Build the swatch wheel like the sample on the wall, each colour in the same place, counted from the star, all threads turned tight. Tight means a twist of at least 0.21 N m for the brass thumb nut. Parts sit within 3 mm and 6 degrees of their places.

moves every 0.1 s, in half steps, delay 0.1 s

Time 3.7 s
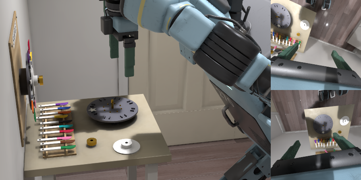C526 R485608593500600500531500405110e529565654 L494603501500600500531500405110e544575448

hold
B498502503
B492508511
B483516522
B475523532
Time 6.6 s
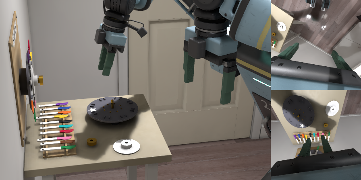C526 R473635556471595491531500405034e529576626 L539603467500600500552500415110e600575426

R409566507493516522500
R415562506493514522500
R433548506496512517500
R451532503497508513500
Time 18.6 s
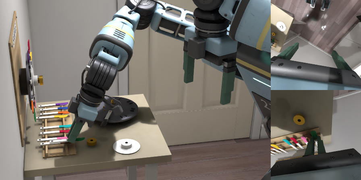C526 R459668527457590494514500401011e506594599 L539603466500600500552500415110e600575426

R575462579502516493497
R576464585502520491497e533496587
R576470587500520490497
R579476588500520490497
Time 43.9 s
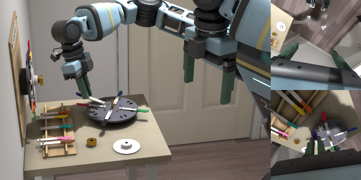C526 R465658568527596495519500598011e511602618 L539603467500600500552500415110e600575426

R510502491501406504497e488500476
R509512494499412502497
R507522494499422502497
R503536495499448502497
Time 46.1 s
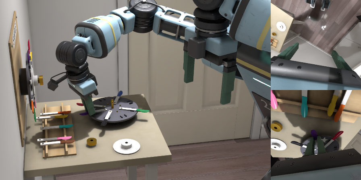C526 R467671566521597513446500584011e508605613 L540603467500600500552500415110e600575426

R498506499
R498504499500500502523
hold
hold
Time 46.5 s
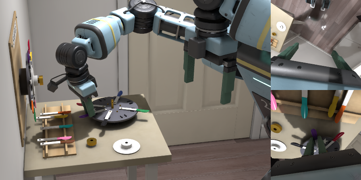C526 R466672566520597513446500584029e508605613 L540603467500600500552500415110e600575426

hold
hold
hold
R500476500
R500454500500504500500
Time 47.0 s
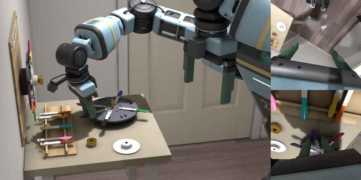C526 R466672566520597513446500584034e508605613 L540603467500600500552500415110e600575426

R498444500500522498500
R496448499500546498500
R493468496501572498500
R491490496501590496500
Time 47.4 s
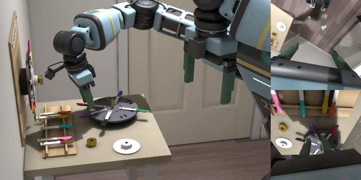C526 R466662566522597509461500592034e509602614 L540603467500600500552500415110e600575426

R489500497501600496500
R486500495499602496500
R486498495499602496500
R485500496499602496500
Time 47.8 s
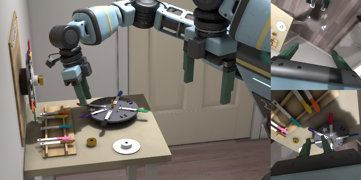C526 R463660564525596489539501592034e510602618 L539603467500600500552500415110e600575426

R485500496498600499500e518510539
R483498496498600499500e520512540
R481498498498602499500
R479498499496600499500
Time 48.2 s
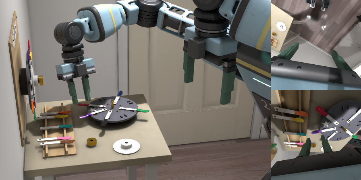C526 R460660564514596474587500549034e513604624 L539603467500600500552500415110e600575426

R482500500496598499500
R482500502496596499500
R480498503496592501500
R480500503497590503500
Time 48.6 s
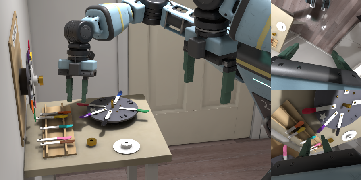C526 R455660564490595469595500469034e519604632 L540603467500600500552500415110e600575426

R479506505495592503500
R476514510493590506500
R470524513492586510500
R464534515493584512500
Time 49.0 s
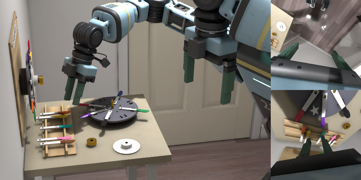C526 R450662565469593479556500417034e519602632 L540603467500600500552500415110e600575426

R459538510493568512500
R457534502496538507500
R465522498499516502500
R481512498
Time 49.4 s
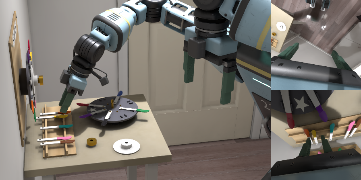C526 R442669567456590491519500402034e515600625 L539603467500600500552500415110e600575426

R496504499
hold
hold
hold
R492506500500500500466
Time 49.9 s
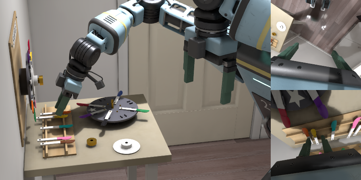C526 R440670567456589492517500402034e515600625 L539603467500600500552500415110e600575426

R484510500
R482514500500500502500
R484512500
R490512500
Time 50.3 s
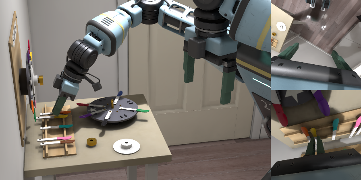C526 R437672567456589492517500401000e514601623 L539603467500600500552500415110e600575426

R496510499
hold
R502506500
R501506496
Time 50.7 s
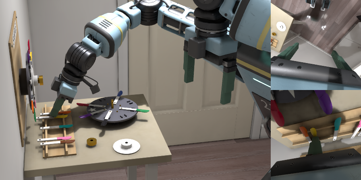C526 R436674567455589492517500401000e513601622 L540603467500600500552500415110e600575426

R502506491
R502506493
R503504497500500498534
R506494501
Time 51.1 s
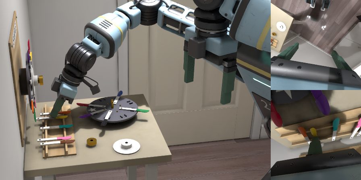C526 R436674566455589492517500401000e513601621 L540603467500600500552500415110e600575426

R511484502
R517480504
R524484505
R517492504
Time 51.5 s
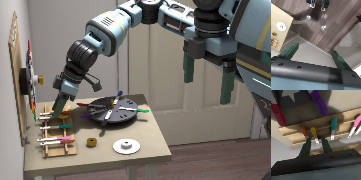C526 R439671566455589492517500401034e515600624 L540603467500600500552500415110e600575426

hold
hold
hold
R494508499500502500483
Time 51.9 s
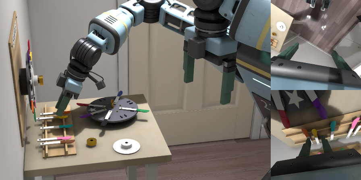C526 R441670566456589492517500402034e515600625 L539603467500600500552500415110e600575426

R487514497
R487518497
R489516497
R494516499
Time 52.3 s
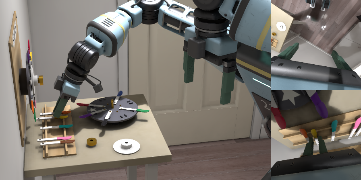C526 R438673566455589492516500401017e514600623 L539603467500600500552500415110e600575426

R496512499
hold
R498504500502500500491
hold
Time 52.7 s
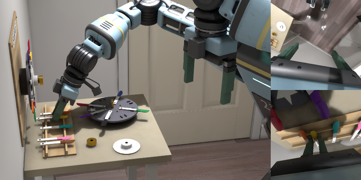C526 R437675566455589493516500401011e513601621 L539603467500600500552500415110e600575426

hold
hold
R500500500500500498497
R500498500500500498497
R502494500500500500497
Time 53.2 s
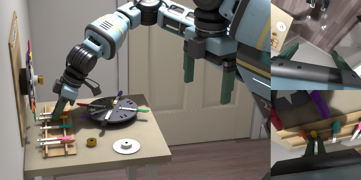C526 R437675566456590493516500401011e513601621 L540603467500600500552500415110e600575426

R513482503500500502497
R529470508500498500497
R547462517500488498497
R560460529501474496497
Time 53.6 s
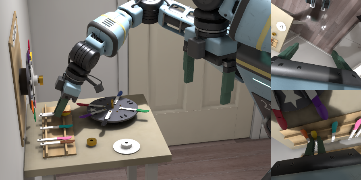C526 R442671567456590492518500402011e517600627 L539603467500600500552500415110e600575426

R560458543502456493497
R555456548504442491497
R549462548506432490497
R546468545506422492497
